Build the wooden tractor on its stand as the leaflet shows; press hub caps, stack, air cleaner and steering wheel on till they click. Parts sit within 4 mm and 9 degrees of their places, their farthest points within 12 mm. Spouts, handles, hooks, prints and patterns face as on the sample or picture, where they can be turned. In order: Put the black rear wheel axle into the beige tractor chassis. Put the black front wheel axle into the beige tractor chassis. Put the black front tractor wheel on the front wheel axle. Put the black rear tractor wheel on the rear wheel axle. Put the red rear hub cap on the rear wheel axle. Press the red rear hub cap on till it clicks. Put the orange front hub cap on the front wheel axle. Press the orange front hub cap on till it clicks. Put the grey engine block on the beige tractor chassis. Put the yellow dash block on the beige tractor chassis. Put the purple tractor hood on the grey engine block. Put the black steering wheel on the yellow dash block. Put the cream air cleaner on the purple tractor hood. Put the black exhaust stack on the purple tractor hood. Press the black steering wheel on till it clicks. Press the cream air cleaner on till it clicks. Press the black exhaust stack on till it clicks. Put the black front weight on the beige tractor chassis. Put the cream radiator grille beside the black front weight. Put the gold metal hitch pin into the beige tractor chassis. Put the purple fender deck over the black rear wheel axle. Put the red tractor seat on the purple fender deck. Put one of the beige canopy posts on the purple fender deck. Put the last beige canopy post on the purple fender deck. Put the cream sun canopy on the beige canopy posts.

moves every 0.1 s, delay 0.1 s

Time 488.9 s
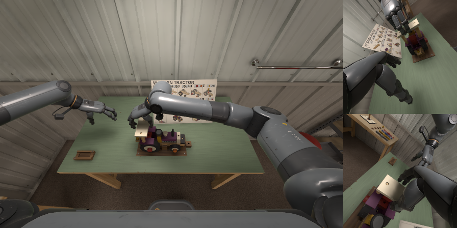C550 R464621334499600498400499500065t517505624i527588625m506587624r487542561e572575306 L407627347500600500406500465096t517511622i529396624m506395625r487460567e376549259 E500550

R516476502t500498500i500503500m500503500r500499504
R529470503500502500500t500492500i501508500m500508500
R539467504500503500500t500487500i501513500m500513500
R544467505500504500500t500485498i501512499m500516500
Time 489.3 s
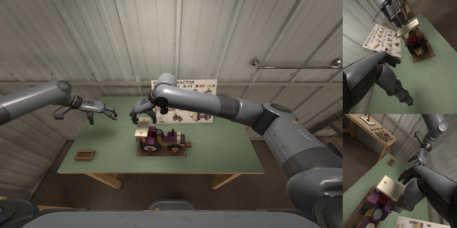C550 R472610335499600499400499503077t517500624i528594625m506593625r487540566e582570305 L407627347500600500406500465096t517513622i529394624m506393625r487460567e376549259 E500550

R544467505500504500500t500490498i501507499
R544471505500503499500i501505499
R544477505499503499500e532483484
R545487505499504500500
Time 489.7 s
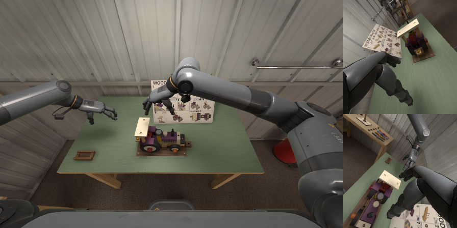C550 R491597337499600499400499508096t517487622i529605624m506607625r487540566e597563299 L407627347500600500406500465096t517513622i529394624m506393625r487460567e376549259 E500550

R547495505500504500500
R548505506500504499500
R549513506500504499500
R549519506500504500500
